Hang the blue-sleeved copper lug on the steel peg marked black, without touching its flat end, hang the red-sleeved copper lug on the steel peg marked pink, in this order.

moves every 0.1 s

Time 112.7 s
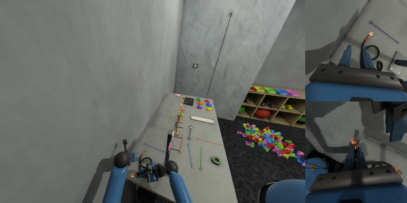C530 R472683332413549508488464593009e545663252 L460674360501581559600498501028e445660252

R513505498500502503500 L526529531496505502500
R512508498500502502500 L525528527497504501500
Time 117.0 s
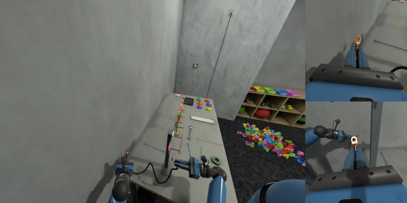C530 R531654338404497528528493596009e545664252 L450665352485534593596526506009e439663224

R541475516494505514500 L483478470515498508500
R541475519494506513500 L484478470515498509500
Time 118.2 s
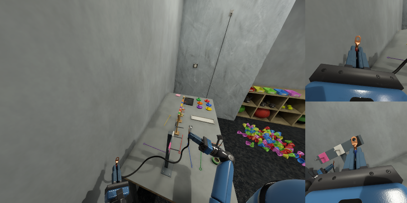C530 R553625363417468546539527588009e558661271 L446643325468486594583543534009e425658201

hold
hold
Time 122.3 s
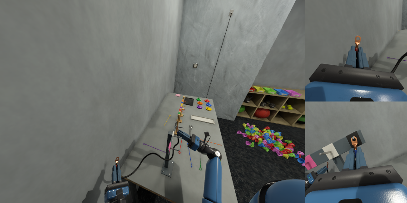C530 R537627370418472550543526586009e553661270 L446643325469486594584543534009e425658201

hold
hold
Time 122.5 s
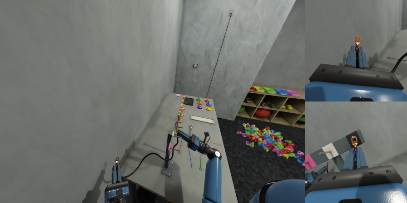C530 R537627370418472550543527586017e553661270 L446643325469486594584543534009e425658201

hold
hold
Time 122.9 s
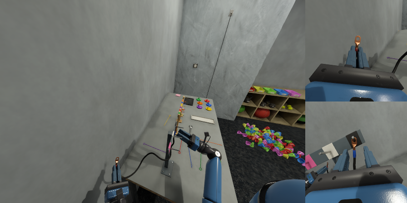C530 R537627370418472550543526586044e553661270 L446643325469486594583543534009e425658201

R518501490
R528502488500500500526
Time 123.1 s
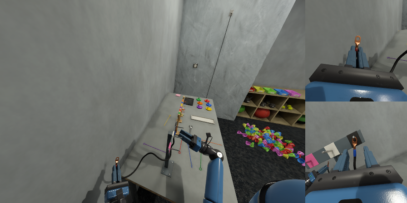C530 R539627368418472549543526586044e554661269 L446643325469486594584543534009e425658201

R532502489
R533502491
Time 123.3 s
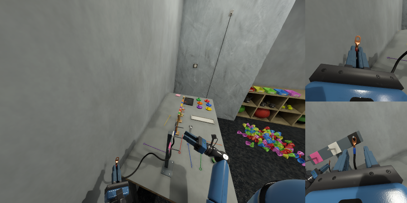C530 R548628365418472550543526586051e556661270 L446643325469486594584543534009e425658201

R533503492
R525501494
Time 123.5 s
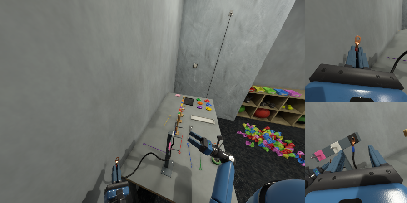C530 R554628364418472550543527586070e558661271 L446643325469486594583543534009e425658201

R511500497
hold
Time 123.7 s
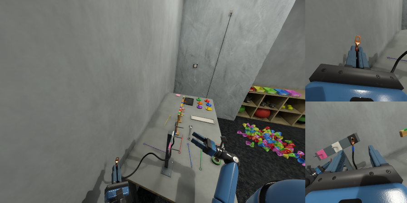C530 R558629363418472550543526586070e559660271 L446643325469486594583543534009e425658201

hold
hold
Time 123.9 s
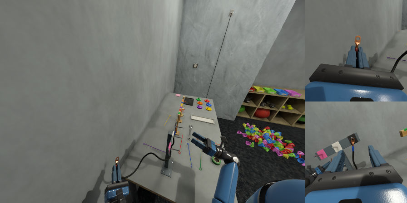C530 R558629363418472549543526586070e559660271 L446643325469486594583543534009e425658201

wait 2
R500500500
hold
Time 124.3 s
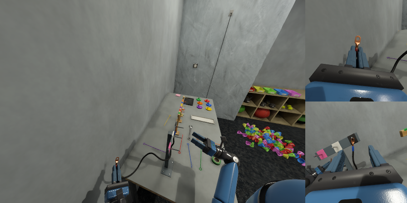C530 R558629363418472549543526586070e559660271 L446643325469486594583543534009e425658201

hold
hold
B498497500
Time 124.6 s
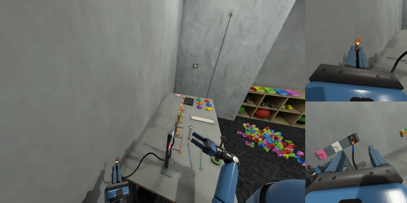C530 R558629363418472549543526586070e559660271 L446643325469486594583543534009e425658201

R500500500 B496493500
B493488500
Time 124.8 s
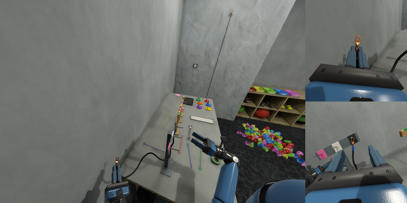C530 R559629363418473549543526586070e560660271 L446643325469486594584543534009e426658200

B489482499
B486477499
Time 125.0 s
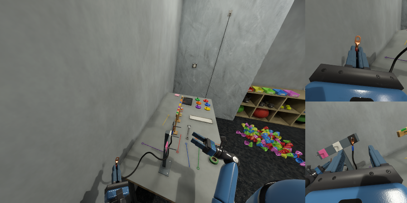C530 R559629363418473549543526586070e560660271 L446643325469486594584543534009e426658200

B484474499
B482470499
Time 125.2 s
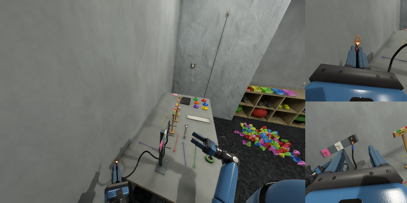C530 R558629363418472549543526586070e561660270 L446643325469486594584543534009e427658200

B480466499
B479463500
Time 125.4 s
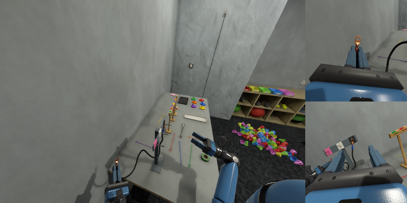C530 R559629363418473549543526586070e562660270 L446643325469486594584543534009e428658200

B478462499
B476460499
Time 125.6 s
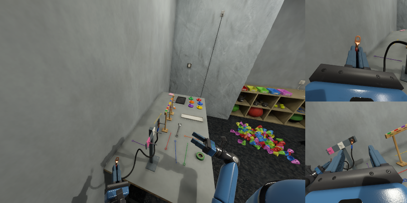C530 R558629363418472549543526586070e560660271 L446643325469486594583543534009e425658201

B475459499
B475458499
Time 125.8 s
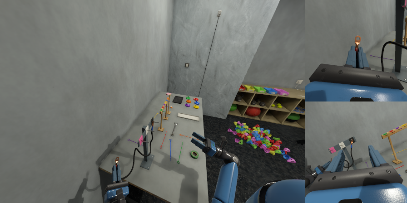C530 R558629363418472549543526586070e562660270 L446643325469486594583543534009e428658200

B475458499
B475459499
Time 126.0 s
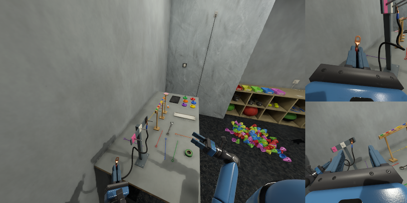C530 R558629363418472549543526586070e560660271 L446643325469486594583543534009e425658201

B477462499
B478463499
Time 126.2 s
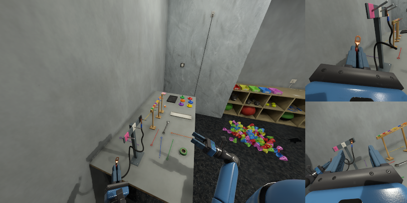C530 R558629363418472549543526586070e559660271 L446643325469486594583543534009e424658201

B480466499
B482469499
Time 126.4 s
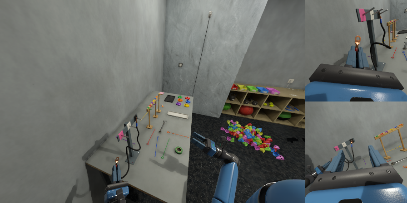C530 R558629363418472549543526586070e561660270 L446643325469486594583543534009e427658200

B484473499
B486477500
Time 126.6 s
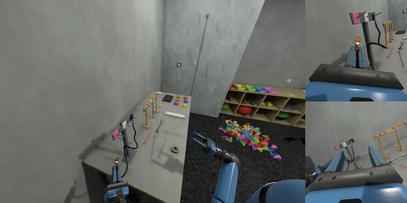C530 R558629363418472549543526586070e559660271 L446643325469486594583543534009e425658201

B489482500
B492487500
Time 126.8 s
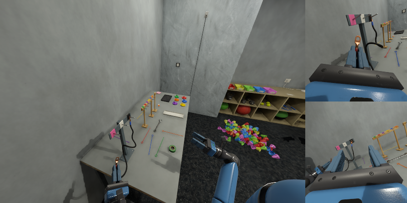C530 R558629363418472549543527586070e560660271 L446643325469486594583543534009e425658201

B495492500
hold
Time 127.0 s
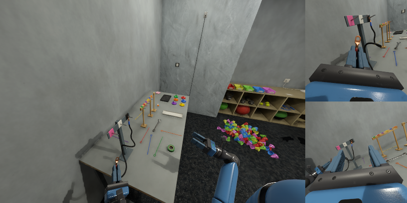C530 R558629363418472549543526586070e559660271 L446643325469486594583543534009e425658201

hold
hold
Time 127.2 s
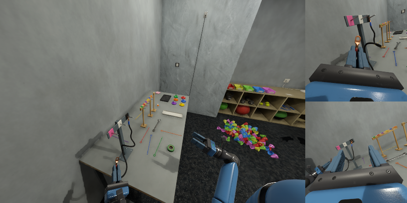C530 R558629363418472549543526586070e559660271 L446643325469486594583543534009e425658201

hold
L501499499
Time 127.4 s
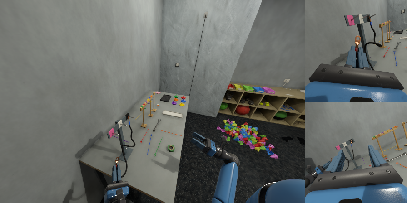C530 R559629363418473549543526586070e560660271 L446643325469486594583543534009e425658201

hold
hold
